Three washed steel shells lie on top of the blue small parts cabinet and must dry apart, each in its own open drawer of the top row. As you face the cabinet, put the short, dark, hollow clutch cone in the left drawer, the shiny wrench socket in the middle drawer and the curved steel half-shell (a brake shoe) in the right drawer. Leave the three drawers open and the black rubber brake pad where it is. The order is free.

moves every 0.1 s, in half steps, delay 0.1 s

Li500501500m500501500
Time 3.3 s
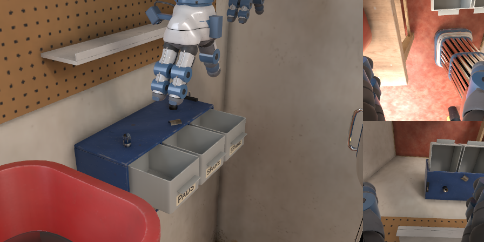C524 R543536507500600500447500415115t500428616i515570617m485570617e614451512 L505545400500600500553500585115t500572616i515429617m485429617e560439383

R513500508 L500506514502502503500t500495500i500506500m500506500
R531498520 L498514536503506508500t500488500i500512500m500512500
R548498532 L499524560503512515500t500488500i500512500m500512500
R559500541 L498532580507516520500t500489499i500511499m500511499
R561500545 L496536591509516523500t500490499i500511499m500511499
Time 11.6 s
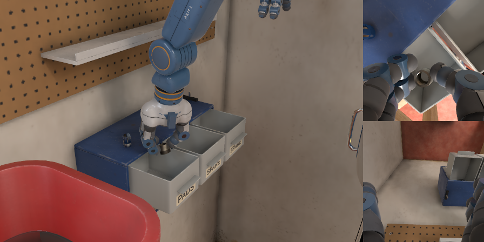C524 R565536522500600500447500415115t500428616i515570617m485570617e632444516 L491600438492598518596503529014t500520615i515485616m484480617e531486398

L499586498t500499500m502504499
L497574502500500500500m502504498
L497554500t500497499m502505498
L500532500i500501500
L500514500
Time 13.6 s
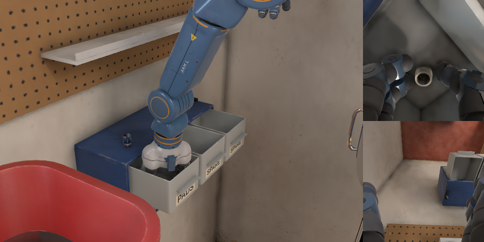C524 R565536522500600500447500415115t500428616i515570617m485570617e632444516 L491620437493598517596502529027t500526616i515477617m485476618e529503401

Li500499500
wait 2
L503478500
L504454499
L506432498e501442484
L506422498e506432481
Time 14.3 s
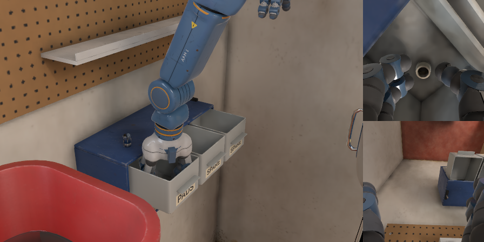C524 R565536522500600500447500415115t500428616i515570617m485570617e632444516 L492612437493598518596502529027t500526616i515476617m485476618e530495399

L496414501501500502500e511428487
L483416510502498503500e513438494
L459432522501496509500e509464506
L437452532502496513500
L430462535503494515500
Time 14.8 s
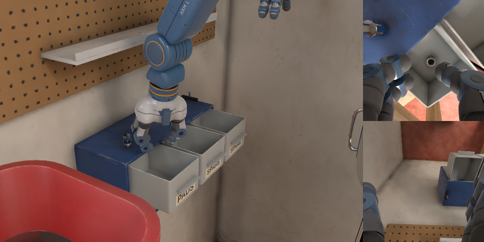C524 R565536522500600500447500415115t500428616i515570617m485570617e632444516 L483592441486597519595508531027t500526616i515476617m485476618e532482399

L436466534503494515500
L450474526502496513500
L466482517501498509500
L483490507
hold
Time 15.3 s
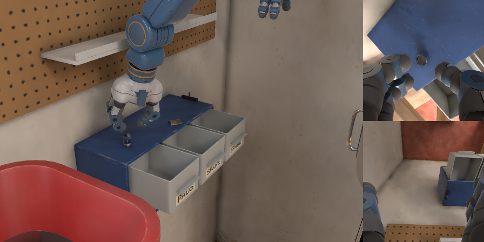C524 R565536522500600500447500415115t500428616i515570617m485570617e632444516 L471586447476595520593516534027t500526616i515476617m485476618e532484403

L500500500501500502500
hold
hold
L497514502
L492532506
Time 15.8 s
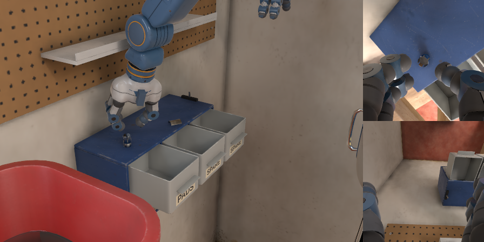C524 R565536522500600500447500415115t500428616i515570617m485570617e632444516 L471587448476595520592517534027t500526616i515476617m485476618e532485404

L489540508
L489538508
L492530506
L495520503
L500510503
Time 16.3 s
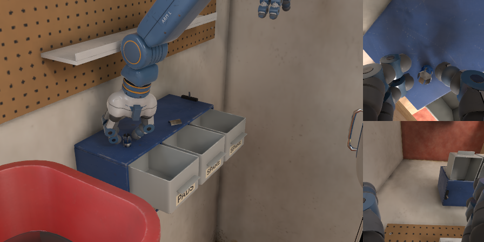C524 R565536522500600500447500415115t500428616i515570617m485570617e632444516 L468597450476595520593516534027t500526616i515476617m485476618e531495406

hold
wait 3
Lt500497500i500502500m500503500
Lt500495500i500504500m500505500
Lt500495500m500505500
Lt500495500i500504500m500506500
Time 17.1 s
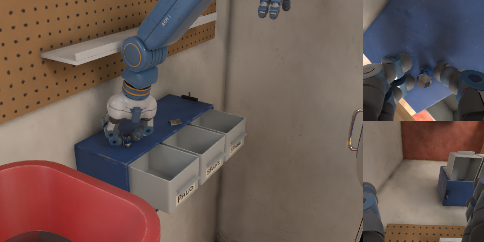C524 R565536522500600500447500415115t500428616i515570617m485570617e632444516 L468597450476595520592516534021t500522616i515479617m485479618e531495406

Lt500495500i500504500
Lt500500499i500504500m500501499
Lt500498498i500501499m500502498
Lt500496497i500501498m501504497
L502498499i500501499
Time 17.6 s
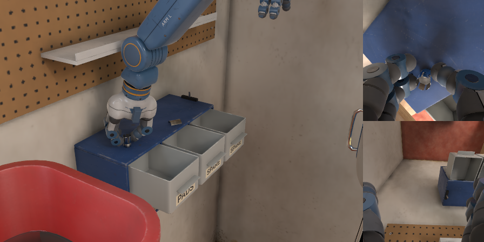C524 R565536522500600500447500415115t500428616i515570617m485570617e632444516 L468597450476595520592516534015t500520615i515482616m484482617e531495406

L502490499500498500500
L499480498t500497499
L499474498
L500472500m501504498
L503482500
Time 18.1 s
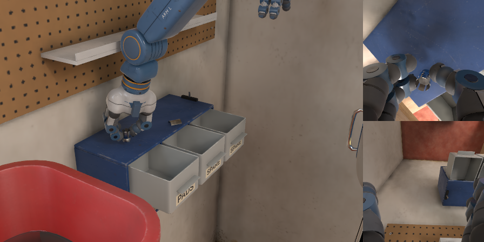C524 R565536522500600500447500415115t500428616i515570617m485570617e632444516 L468592450476595520592516535014t500519615i515483616m484482617e531491406

Lt500497499
hold
hold
L520502510498502497500
L542502521497502492500
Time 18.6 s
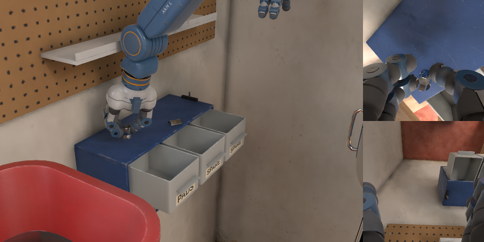C524 R565536522500600500447500415115t500428616i515570617m485570617e632444516 L470592450477595519593516534013t500518615i515483616m483482617e531490407

L563504534499504491500i500501499m503505498
L578506540497504490500
L588506541497504490500
L590504537499504491500
L594504529499504491500
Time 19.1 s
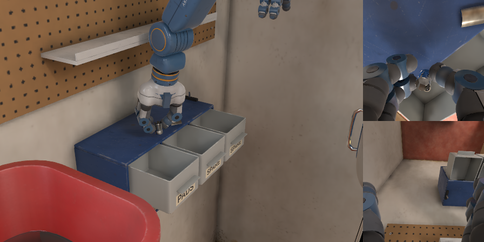C524 R565536522500600500447500415115t500428616i515570617m485570617e632444516 L491593461486597518595508531013t500518615i515484615m484482617e535482415

L593508520497502490500
L580530512499502491500
L559554507500502493500
L532574504499502496500
L508580501
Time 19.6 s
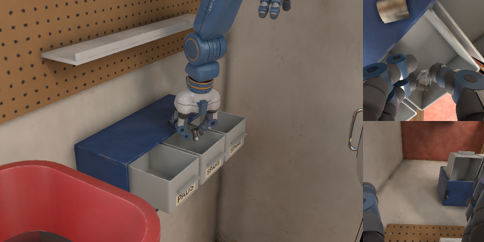C524 R565536522500600500447500415115t500428616i515570617m485570617e632444516 L509604464493598517596502529013t500518615i515484615m484482617e538485423

L498574501
L497562500e490562500
L498544501
L500526500
L500512500
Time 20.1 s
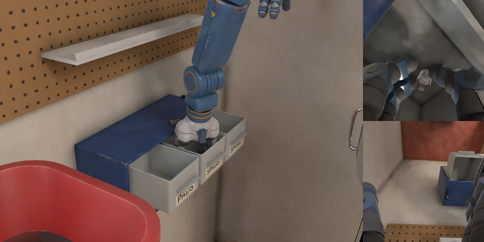C524 R565536522500600500447500415115t500428616i515570617m485570617e632443516 L509620464493598517596502529013t500518615i515484615m484482617e536499424

hold
hold
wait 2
Lm502504499
Lt500499500m501501500
Lt500501500i500499500m500499500
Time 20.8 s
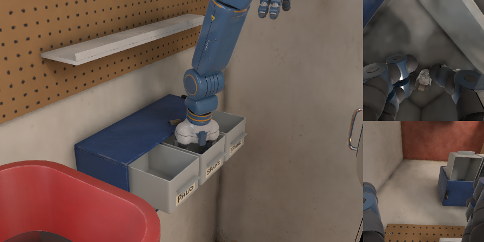C524 R565536522500600500447500415115t500428616i515570617m485570617e632443516 L508620464493598517596502529013t500518615i515484615m484481617e536499424

Lt500502500i500498500
Lt500502500i500497500m500498499
Lt500503499i500497500m500498499
Lt500502500i500499500
Lt500503500i500498501m500498500
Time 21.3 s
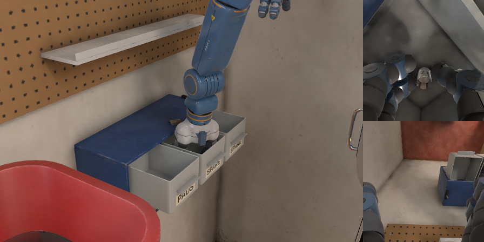C524 R565536522500600500447500415115t500428616i515570617m485570617e632443516 L508620464493598517596502529019t500521615i515481615m484479617e536499424

L500498500i500497502m501498501
Lt500502501
Li500497502
Li500498501
Lt500501500
L502498499i500499500
hold
L501494502t500502500i500498500m500498500
L503474500i500498500
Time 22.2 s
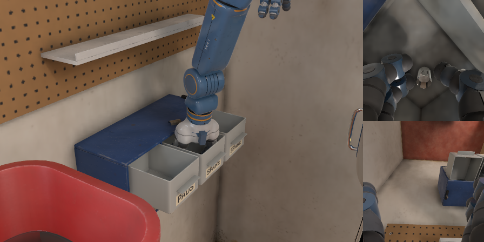C524 R565536522500600500447500415115t500428616i515570617m485570617e632443516 L508620464493598517596502529024t500524616i515478617m485477617e536499424

L504448499
L503424498
L503412500
L489414515501504502500
L471424535501508504500
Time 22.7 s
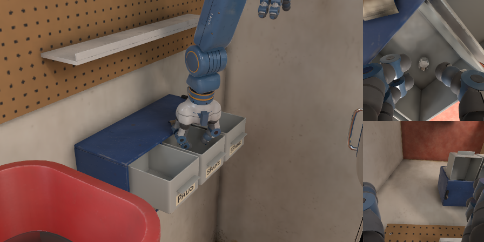C524 R565536522500600500447500415115t500428616i515570617m485570617e632443516 L509602465492598518596502528028t500526616i515476617m485476618e538482422

L457440553500512507500
L451458562501514509500
L458472555503512508500
L469482536502508506500
L484490516
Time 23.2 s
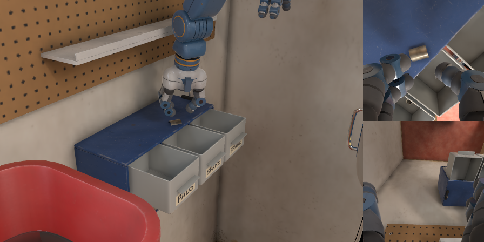C524 R565536522500600500447500415115t500428616i515570617m485570617e632443516 L498589478488597520598508518028t500526616i515476617m485476618e539483424

hold
hold
L500500500
hold
L500502500t500502500i500497500m500497500
L497514502500502500500
